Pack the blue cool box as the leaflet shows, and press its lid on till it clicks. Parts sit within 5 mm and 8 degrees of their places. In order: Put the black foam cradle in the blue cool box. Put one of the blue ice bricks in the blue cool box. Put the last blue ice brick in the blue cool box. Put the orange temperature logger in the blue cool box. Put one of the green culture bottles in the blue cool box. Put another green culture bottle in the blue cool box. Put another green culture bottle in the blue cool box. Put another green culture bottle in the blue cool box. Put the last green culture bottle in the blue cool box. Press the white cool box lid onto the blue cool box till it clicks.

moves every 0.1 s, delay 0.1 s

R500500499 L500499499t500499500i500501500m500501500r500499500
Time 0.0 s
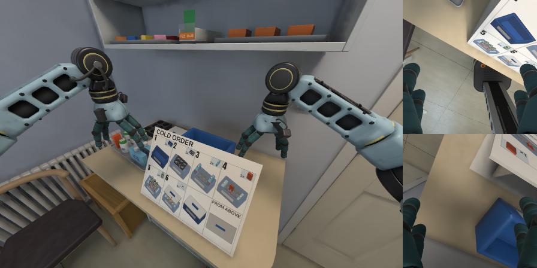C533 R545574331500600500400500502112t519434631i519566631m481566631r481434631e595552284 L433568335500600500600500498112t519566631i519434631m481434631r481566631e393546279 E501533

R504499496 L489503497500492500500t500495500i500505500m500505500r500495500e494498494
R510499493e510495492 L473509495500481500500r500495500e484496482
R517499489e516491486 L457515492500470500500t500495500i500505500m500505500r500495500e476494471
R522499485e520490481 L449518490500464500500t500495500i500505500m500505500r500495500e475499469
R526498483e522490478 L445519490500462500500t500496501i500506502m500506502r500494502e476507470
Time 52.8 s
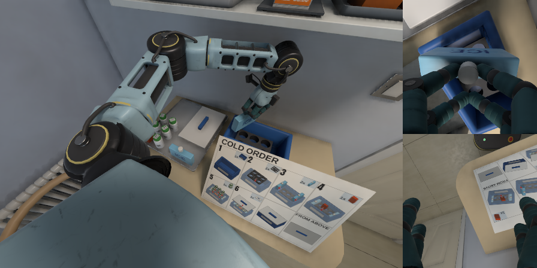C553 R596562234500600500430500572112t519434631i519566631m481566631r481434631e604539165 L549599344494599511586500551015t519514630i519482631m481494627r481505627e475543339 E546553

L514500490500539500500
L514499490500539500500
L514499490500539500500
L513499490500540500500
L513499490500540500500
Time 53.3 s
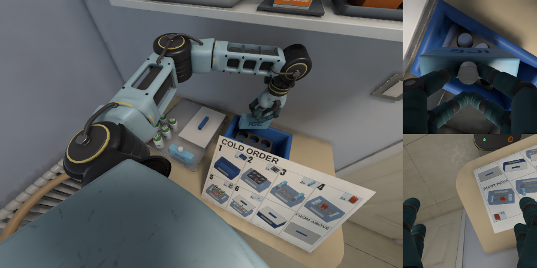C553 R596562234500600500430500572112t519434631i519566631m481566631r481434631e604539165 L556599340500599512600500494015t519514630i519482631m481494627r481505627e478544338 E546553

L513499490500539499500
L514499490500539499500
L514499490500539499500
L514499491501539500500
L513499491501539500500
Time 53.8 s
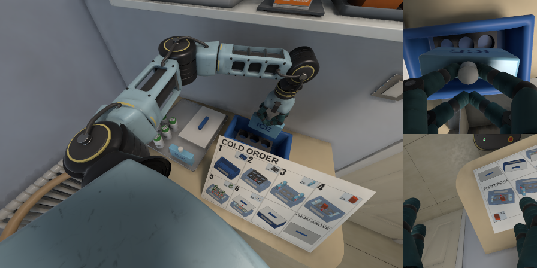C553 R596562234500600500430500572112t519434631i519566631m481566631r481434631e604539165 L562600336507599509579500438015t519514630i519482631m481494627r481505627e481545337 E546553

L513499491501539500500
L513499490500540499500
L514499490500540499500e512500495
L514500490500540499500
L514499491500539500500
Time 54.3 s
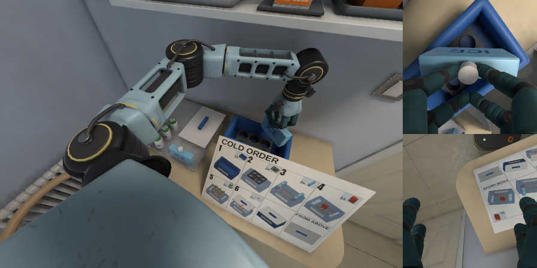C553 R596562234500600500430500572112t519434631i519566631m481566631r481434631e604539165 L569600332511599504529501404015t519514630i519482631m481494627r481505627e486546336 E546553

L514499491500539500500
L514499491500539499500
L513499491500539499500
L512499491500537499500
L508499494500526499500
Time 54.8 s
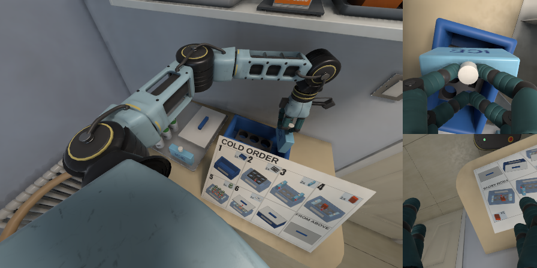C553 R596562234500600500430500572112t519434631i519566631m481566631r481434631e604539165 L576600328511599497470500405015t519514630i519482631m481494627r481505627e492547333 E546553

hold
hold
hold
hold
hold
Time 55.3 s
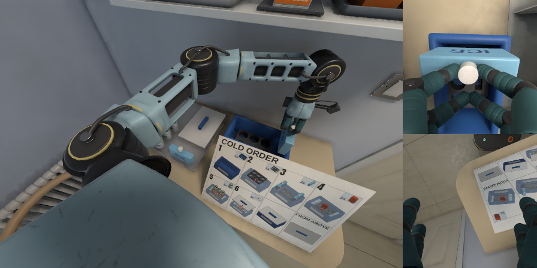C553 R596562234500600500430500572112t519434631i519566631m481566631r481434631e604539165 L578600327511599495454500411015t519514630i519482631m481494627r481505627e495548331 E546553

hold
hold
hold
L498502499500501499500
L499505499
L499508499
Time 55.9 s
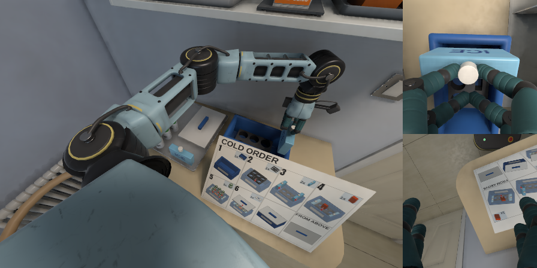C553 R596562234500600500430500572112t519434631i519566631m481566631r481434631e604539165 L578601327512599495454501411015t519514630i519482631m481494627r481505627e494548331 E546553

L499510499
L498514499
L498517499
L498513499
L498506500
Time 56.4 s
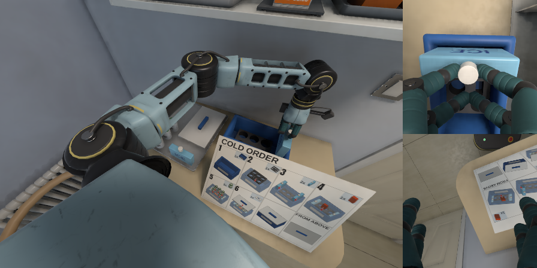C553 R596562234500600500430500572112t519434631i519566631m481566631r481434631e604539165 L578607327511599495454501411015t519514630i519482631m481494627r481505627e494551331 E546553

hold
hold
hold
L499508499
L500519498
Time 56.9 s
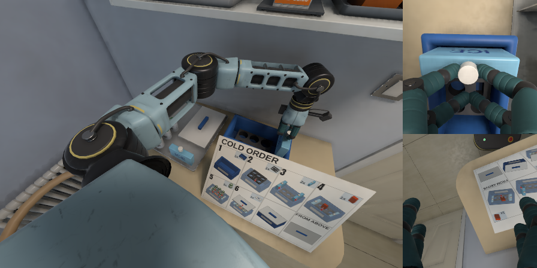C553 R596562234500600500430500572112t519434631i519566631m481566631r481434631e604539165 L578608327512599495454501411015t519514630i519482631m481494627r481505627e494552331 E546553

L501526498
L501528498
L500528499
L499528499
L499527499
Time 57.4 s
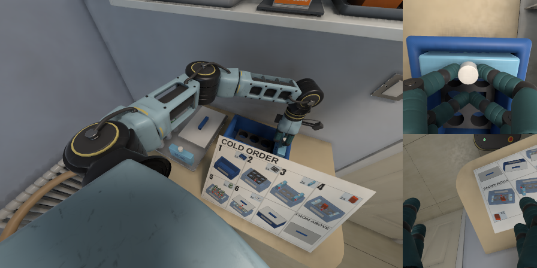C553 R596562234500600500430500572112t519434631i519566631m481566631r481434631e604539165 L579620326511599495454501411015t519514630i519482631m481494627r481505627e496557330 E546553

L499526499
L499522499
L499516500
L498508499
hold
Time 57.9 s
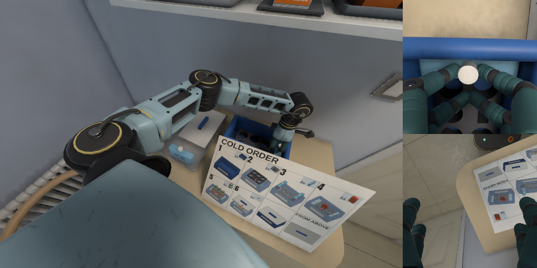C553 R596562234500600500430500572112t519434631i519566631m481566631r481434631e604539165 L579630326511599495454501411015t519514630i519482631m481494627r481505627e497562329 E546553

hold
hold
hold
L499499500500500500500t500492497i500514495m500507497r500493497
Lt500499500i500499500m500501500r500501500
Lt500502500i500498500m500498500r500502500
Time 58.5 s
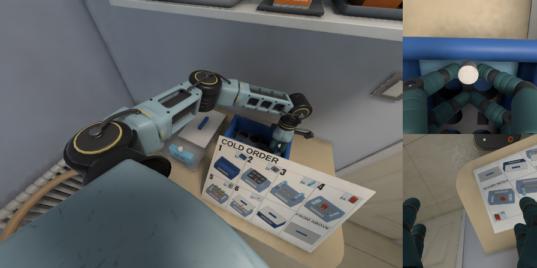C553 R596562234500600500430500572112t519434631i519566631m481566631r481434631e604539165 L579631326511599495454501411016t519514630i519482631m481494627r481505627e497562329 E546553

Lt500504500i500496500m500496500r500504500
Lt500507500i500494500m500490501r500510501
Lt500507501i500494500m500488503r500512503
Li500499500m500489503r500511503
Li500501500m500492502r500508502
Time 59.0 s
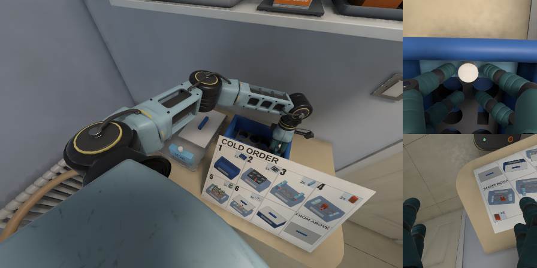C553 R596562234500600500430500572112t519434631i519566631m481566631r481434631e604539165 L579631326512599495454501411031t519522631i519475631m481483629r481516629e497562329 E546553

Lr500505501
Lm500497501r500504501
hold
hold
L497490501t500512500i500488500m500488500r500512500
L495480502500499500500t500524500i500477500m500476500r500524500
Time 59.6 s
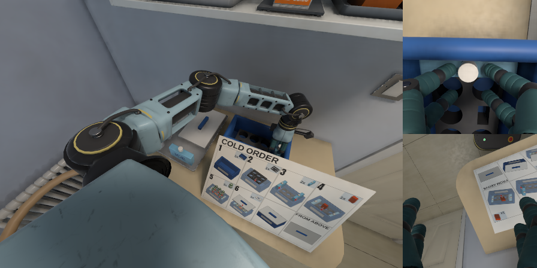C553 R596562234500600500430500572112t519434631i519566631m481566631r481434631e604539165 L579631326511599495454501411031t519524631i519476631m481477631r481524631e497562329 E546553

L492476504501492501500t500531500i500468500m500468500r500532500
L489478505501483501500
L487482506501474502500i500486499
L486486507500467503500
L485489508500463504500
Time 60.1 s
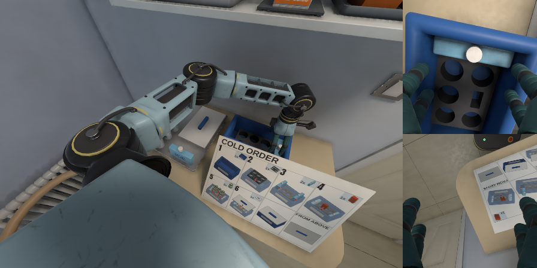C553 R596562234500600500430500572112t519434631i519566631m481566631r481434631e604539165 L576622328511599499474501403096t519556632i519444631m481444631r481553632e494558332 E546553

L484491508500462503500r500505499
L484492508499462503500r500502500
L484494509499462503500e494492504
L483495510499462503500
L483496510499462503500
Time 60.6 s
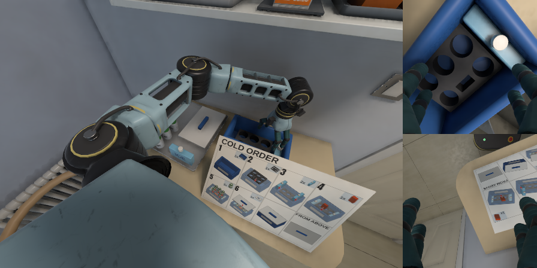C553 R596562234500600500430500572112t519434631i519566631m481566631r481434631e604539165 L569619332506600502532500405097t519557632i519443631m481443631r481558631e490555334 E546553

L483497509498462503500
L483497509497462503500
L483498510497462503500
L484498509497464502500
L488499506498475501500
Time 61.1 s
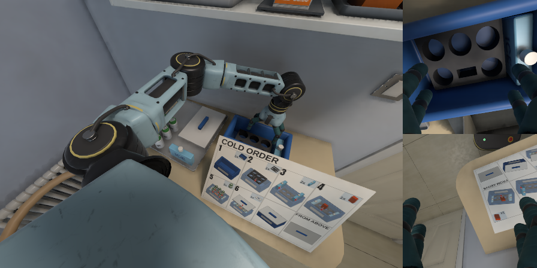C553 R596562234500600500430500572112t519434631i519566631m481566631r481434631e604539165 L562618336500600501579500438097t519557632i519443631m481443631r481558631e486553336 E546553

L493499503499487501500
hold
hold
hold
L499512500
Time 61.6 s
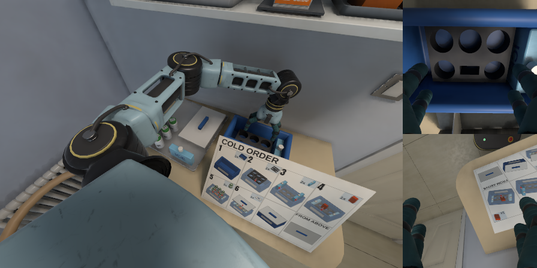C553 R596562234500600500430500572112t519434631i519566631m481566631r481434631e604539165 L560617338499600499588500453097t519557632i519443631m481443631r481558631e484553337 E546553

L498524500501500499500
L498534500
L498538500
L499539500
L499539499
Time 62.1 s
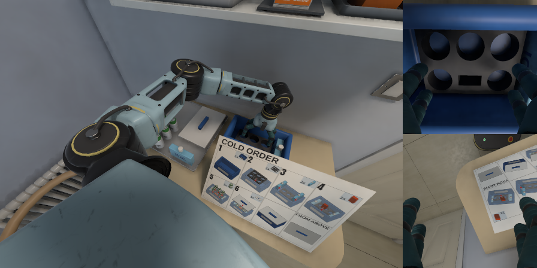C553 R596562234500600500430500572112t519434631i519566631m481566631r481434631e604539165 L560629338500600500588500453097t519557632i519443631m481443631r481558631e485558336 E546553

L499535499
L498530499
L498523500
L499517500
L499510500
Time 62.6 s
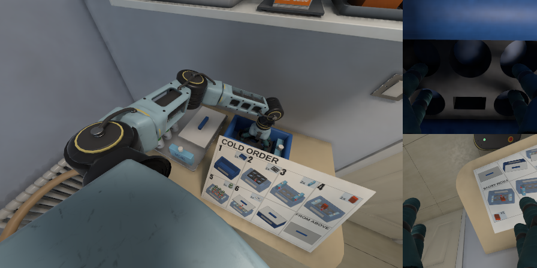C553 R596562234500600500430500572112t519434631i519566631m481566631r481434631e604539165 L560643338500600500588500453097t519557632i519443631m481443631r481558631e487565335 E546553

hold
hold
hold
Lt500495500i500506500m500506500r500495500
Lt500489500i500512500m500512500r500489500
Lt500489500i500512500m500512500r500489500
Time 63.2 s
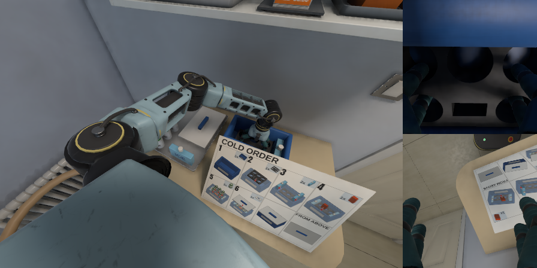C553 R596562234500600500430500572112t519434631i519566631m481566631r481434631e604539165 L560645338500600500588500453092t519554632i519446631m481446631r481555631e487566334 E546553

Lt500490500i500512500m500512500r500489500
Lt500496500i500505500m500501500r500490500
Lt500497500i500507500m500507500r500494500
Lt500487500i500522499m500523499r500479500
Lt500477498i500536494m500538494r500465496
Lt500475496i500539492m500540492r500461493
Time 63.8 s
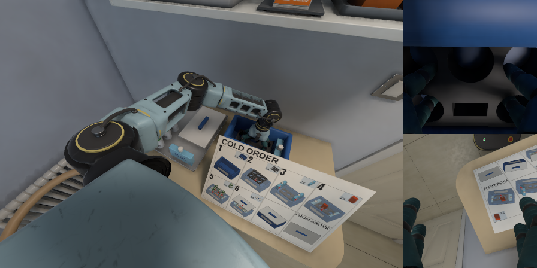C553 R596562234500600500430500572112t519434631i519566631m481566631r481434631e604539165 L560645338500600500588500453071t519544631i519457631m481456631r481546631e487566334 E546553

L500499499
L501499498t499477497
L502499498
L502500498
L501500498
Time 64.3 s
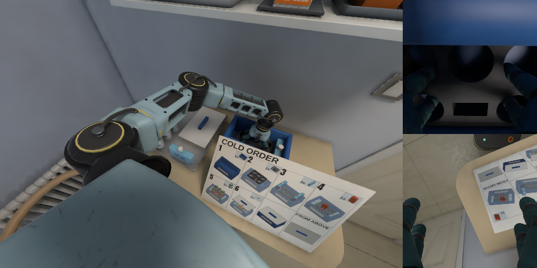C553 R596562234500600500430500572112t519434631i519566631m481566631r481434631e604539165 L561645337500600500588500453069t520543631i519457631m481456631r481545631e488566334 E546553

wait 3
Lt499488499i500520498m500520498r500480499
Lt500499500i500499500m500499500r500500501
Lt500502500i500498500m500498500r500502500
Lt500504500i500496500m500496500r500504500
Lt500511500i500490500m500491500r500510500
Lt499514500i500487500m500487500r500514499
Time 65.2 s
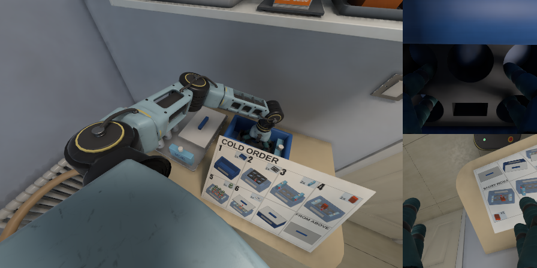C553 R596562234500600500430500572112t519434631i519566631m481566631r481434631e604539165 L561645337500600500588500453075t520546631i519454631m481453631r481548632e488566334 E546553

Lt499509500i500490500m500491500r500509499
Lt499503500i500496500m500497500r500502500
Lt499499500r500498500
hold
hold
hold
